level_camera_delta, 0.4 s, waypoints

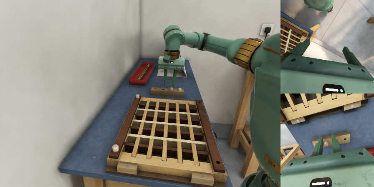R 137 293 749, -1 100 -1, -99 0 17, 28. L 264 140 165, 0 100 0, 18 0 -98, 110. Base. Camera 361, 0 42 91, 100 0 0

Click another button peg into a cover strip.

R519511536501500499500 L500500500500500500500 B500500500
